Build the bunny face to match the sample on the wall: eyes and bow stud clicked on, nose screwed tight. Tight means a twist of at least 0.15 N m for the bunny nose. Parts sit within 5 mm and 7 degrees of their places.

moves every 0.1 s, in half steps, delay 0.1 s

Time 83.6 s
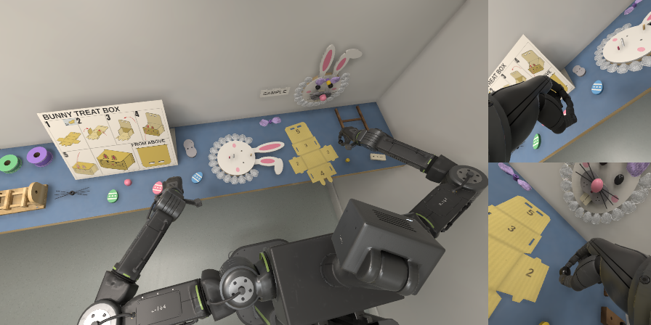C567 R623737386501600500479501598007t513526604i513553606m506538553r492536547l481535543e674663312 L457715316500600500522500402000t514466590i517457591m506463557r492465551l482466546e435667222

R355498468
R357498467e431506574
R355498468e417506578
R356498465498502501500e411504577
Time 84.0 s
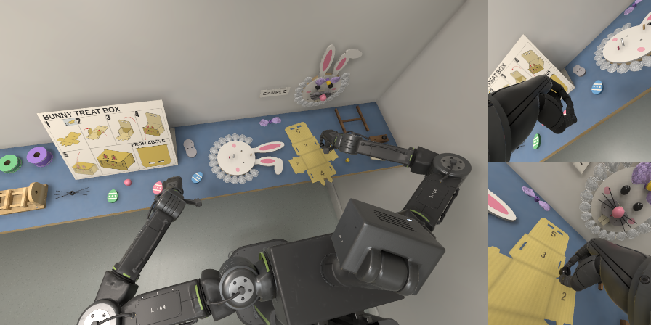C567 R597737380500600500480500598007t513526604i513553606m506538553r492536547l481535543e662664325 L457715316500600500522500402000t514466590i517457591m506463557r492465551l482466546e435667222

R354498466e403506575
R355498468500502500500
R355498468500502500500e381508567
R357498467e373504560
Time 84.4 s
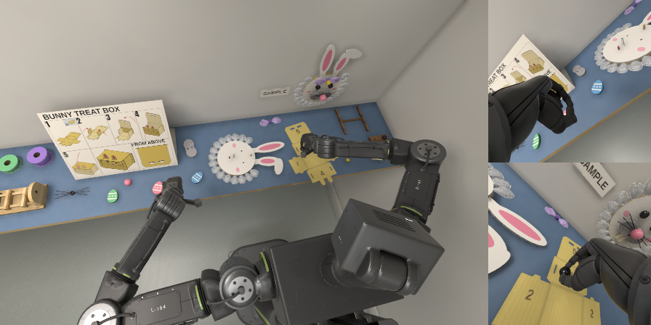C567 R578737376500600499481501598007t513526604i513553606m506538553r492536547l481535543e651665334 L457715316500600500522500402000t514466590i517457591m506463557r492465551l482466546e435667222

R356498465501502502500e367504552
R357498467501502502500e364508542
R356498465501502502500e359500534 Li500502499
R357498467e348486524
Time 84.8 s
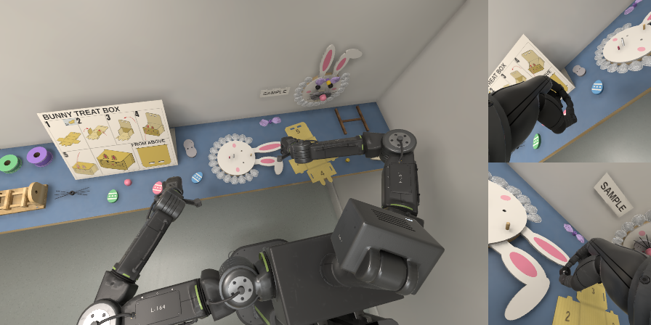C567 R555737371500600499482501598007t513526604i513553606m506538553r492536547l481535543e631666342 L457715316500600500522500402000t514466590i517457591m506463557r492465551l482466546e435667222

R357498467501502502500e341472514
R360498467e345470500
R365500469501502502500e353488490
R383508471e379508483
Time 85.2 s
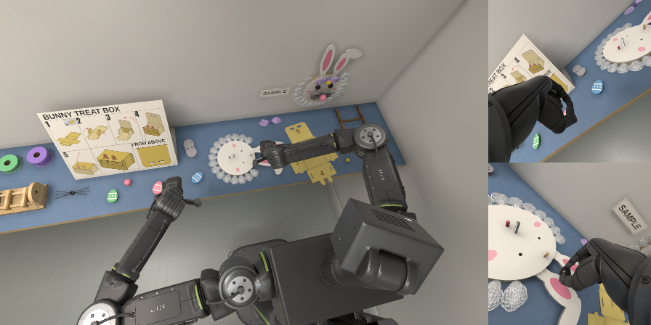C567 R530737365500600499484501599007t513526604i513553606m506538553r492536547l481535543e601662344 L457715316500600500522500402000t514466590i517457591m506463557r492465551l482466546e435667222

R408516477e404522482
R443516484
hold
hold
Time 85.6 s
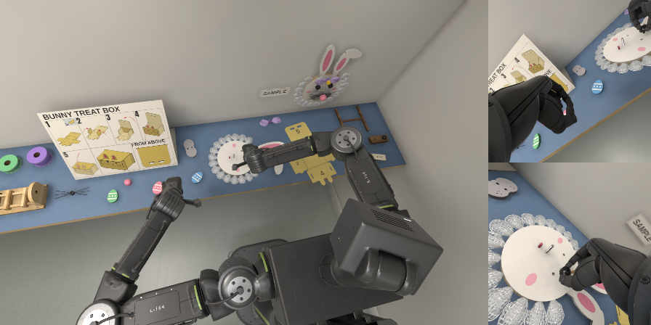C567 R516739361500600499484501599007t513526604i513553606m506538553r492536547l481535543e590664341 L457715316500600500522500402000t514466590i517457591m506463557r492465551l482466546e435667222

Rt501510497i502490497
R502500499t500507498i501494498 Lt501499499
Rm500500501r500500501l501499500
Ri501493498l501499501 Li501501499
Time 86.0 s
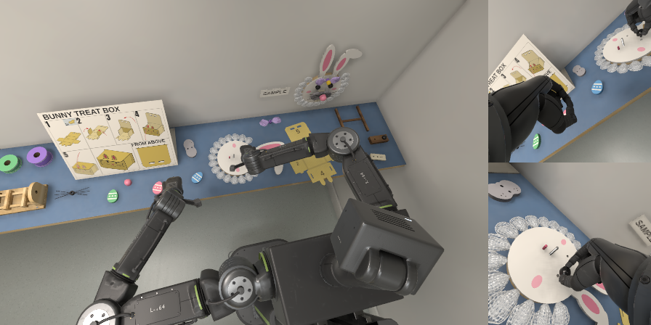C567 R515739361500600499484500599008t513525604i513554606m506538553r492536547l481535543e589665341 L457715316500600500522500402000t514466590i517457591m506463557r492465551l482466546e435667222

R502502499500502500500
R503504498
R503508498 Li500501499
R504508500
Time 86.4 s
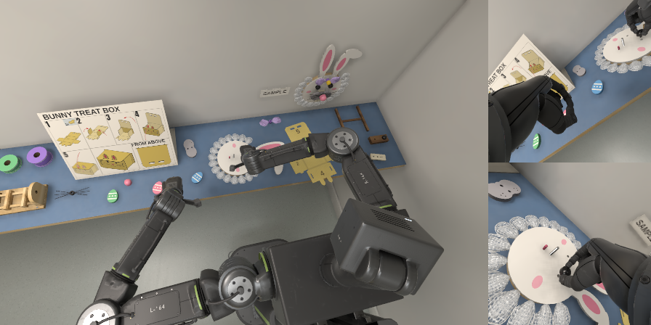C567 R515740361500600499485501599008t513526604i513554605m506537554r492536548l482534544e589665341 L457715316500600500522500402000t514466589i518457591m506463557r492465551l482466546e435667222

R503510501
R502508499502500499500
R502510499
R503508498
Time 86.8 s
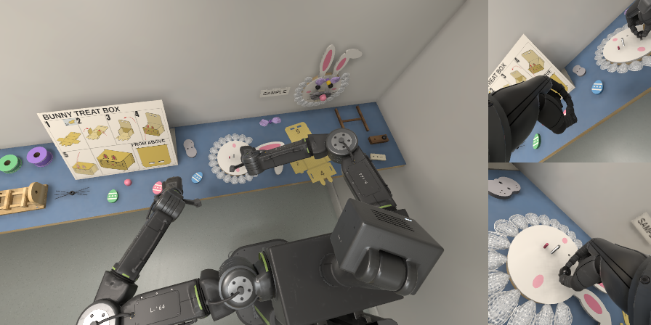C567 R515741361500600499485501599008t513526604i513554605m506537554r492536548l482534544e589666341 L457715316500600500522500402000t514466589i517457591m506463557r492465551l482466546e435667222

R503510498 Lt501498500
R503510498 Li500502500
R503510498
R502510499 Li500502499
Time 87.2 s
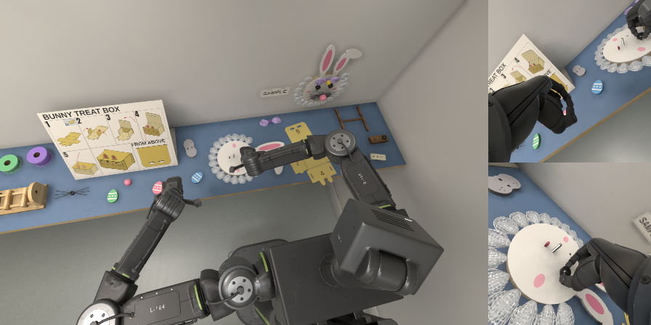C567 R515743361500600500485500599008t513526604i513554605m506537554r492536548l482534544e588667341 L457715316500600500522500402000t514466590i517457591m506463557r492465551l482466546e435667222

Rt501507498i501492498m500500501r500499501
Rt501509498i501490498
Rt502510497i502489497m500500499r500500499l500500499
Rt502512497i502487496
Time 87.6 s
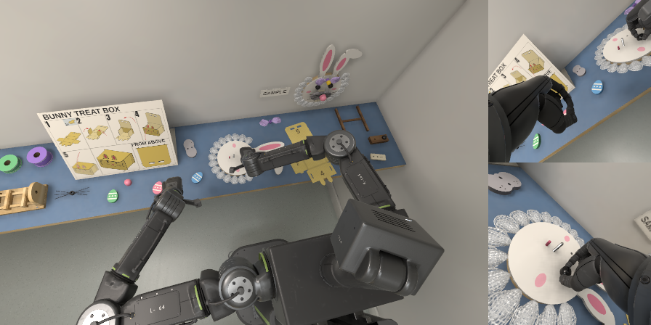C567 R515744361500600500485500599008t513526604i513554606m506537554r492535549l482534544e588668341 L457715316500600500522500402000t514466590i517457591m506463557r492465551l482466546e435667222

R502498499t502514496i502485495l500501499
hold
hold
hold
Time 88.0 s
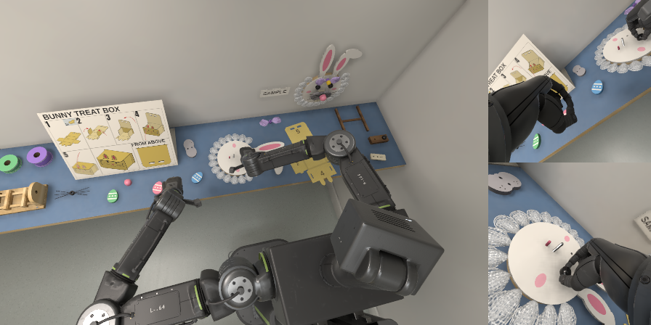C567 R515744361500600500485500599007t513526604i513553605m506537553r492536547l482535543e588668341 L457715316500600500522500402000t514466590i517457591m506463557r492465551l482466546e435667222

R503500498
hold
Rt502517494i503483494 Li500501499
Rt502519493i503481493
R503502498t501513496i502487496
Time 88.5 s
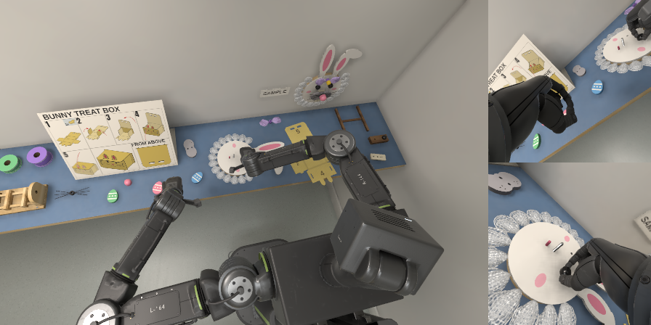C567 R515744361500600500485500599007t513526604i513553605m506537553r492536547l482535543e588668341 L457715316500600500522500402000t514466590i517457591m506463557r492465551l482466546e435667222

Rt500503499i500497499
Rt500499500i500501500
Rt500498500i500501500
Rt500498500i500502500
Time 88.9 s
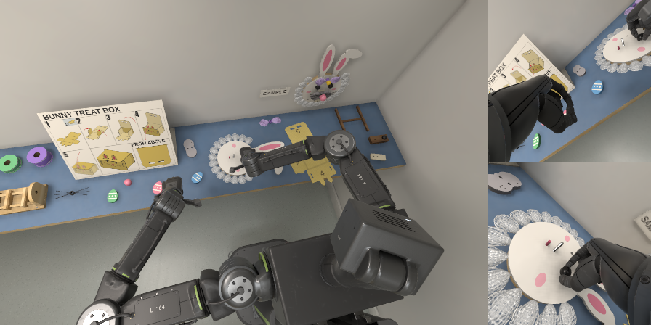C567 R515744361500600500485500599009t513524604i512555606m506537553r492536547l482535543e588668341 L457715316500600500522500402000t514466590i517457591m506463557r492465551l482466546e435667222

R502500499t500497500i500502500
hold
Rm500500501r500500501l500500501
R502496499m500499505l500498502
R502490499m500500505r500498505l501497503
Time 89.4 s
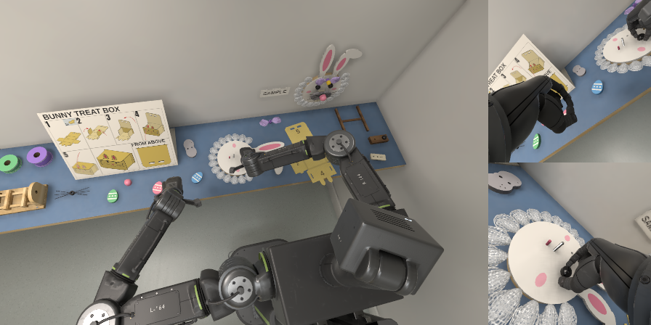C567 R515744361500600500485500599013t513522604i512557606m506537554r492536548l481535544e588668341 L457715316500600500522500402000t514466590i517457591m506463557r492465551l482466546e435667222

R503482498t500503501i501495500m500500508r500498508l501498506
R504474495i501494500
R506472494t500504501i501494500l500500504
Rt500505500i500493500
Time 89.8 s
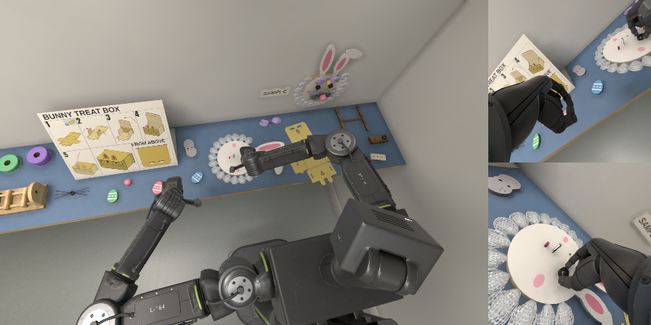C567 R515741361500600500485500599008t513524605i513553606m506537562r492534555l482533549e589667341 L457715316500600500522500402000t514466590i517457591m506463557r492465551l482466546e435667222

Rt500506500i500494500
R503494498t499506500i500494500
Rt500506499i501493499
Rt500506499
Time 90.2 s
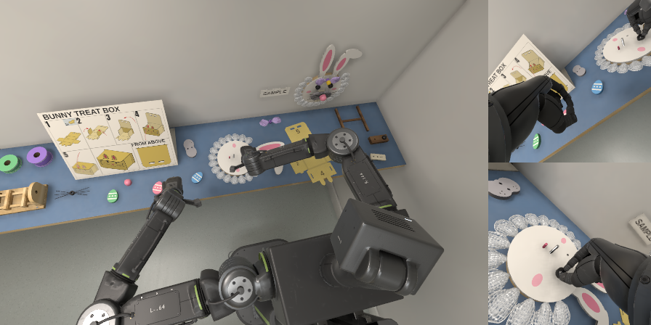C567 R516740361500600500485500599000t513530605i513547606m506537562r492534556l482533550e589666341 L457715316500600500522500402000t514466590i517457591m506463557r492465551l482466546e435667222

Rt500506499
Rt500507497i501493497r500500499
Rt502518492i504481491m500500497r500500497l501500498
Rt501509496i502490496
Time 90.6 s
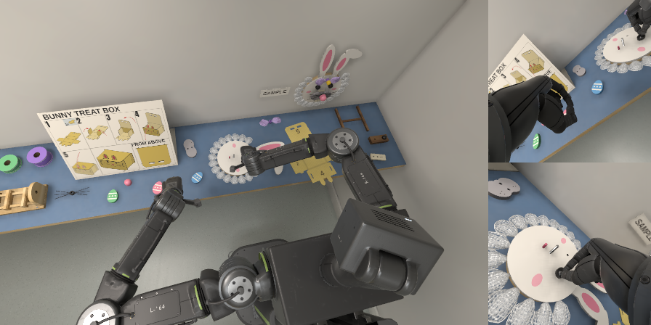C567 R516740361500600500485500599000t512534604i514543605m506537562r492534555l482533550e589666341 L457715316500600500522500402000t514466590i517457591m506463557r492465551l482466546e435667222

Rt501503499i501496499
Rt501502499i501497499m500500497r500500498l500500498
R504500500r500500498l500500498
hold
Ri500497499r500501499l500501499
R503498498
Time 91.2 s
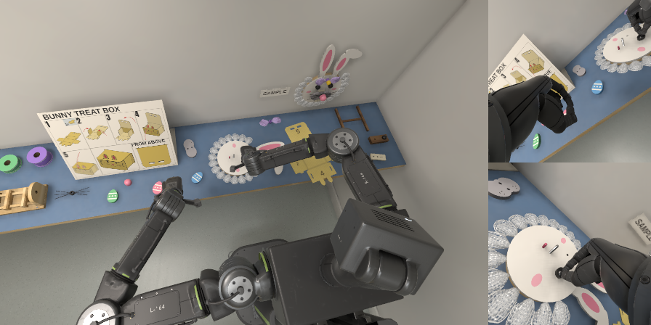C567 R516740361500600500485500599000t512534604i515542605m506537557r492534551l482533546e590666341 L457715316500600500522500402000t514466590i517457591m506463557r492465551l482466546e435667222

hold
Rt501503499
hold
R502502499
R502506499 Li500502499
R502510499
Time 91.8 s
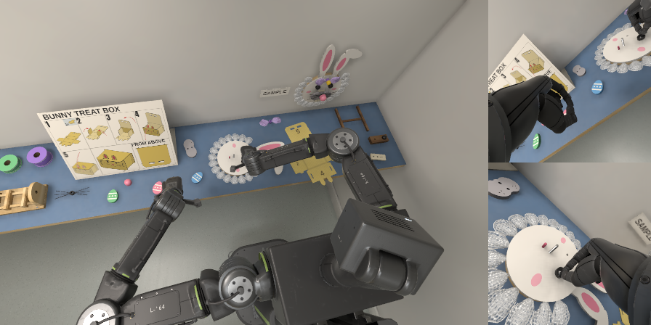C567 R516740361500600500485500599000t512533604i514543605m506537557r492535551l482534546e590666341 L457715316500600500522500402000t514466590i517457591m506463557r492465551l482466546e435667222

R503512498
R503516498
R503520498
R503518498498500501500
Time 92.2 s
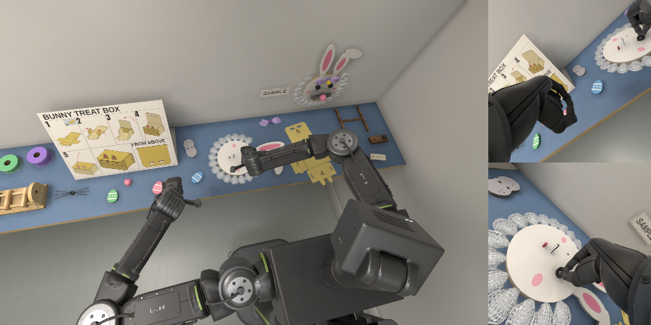C567 R516741361500600500485500599000t512533604i514542605m506537557r492535551l482534546e590667341 L457715316500600500522500402000t514466590i517457591m506463557r492465551l482466546e435667222

hold
Ri501498499
R502510496
hold
